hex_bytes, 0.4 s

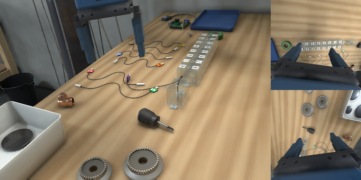R -58 179 441, 7 99 -9, -99 8 10, 94. L 260 156 778, 2 99 -14, -62 -10 -78, 94. Base. Camera 369, -5 52 85, 99 10 0

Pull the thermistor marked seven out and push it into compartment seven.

8008008008008008000008008008008008008000007FD8017FF
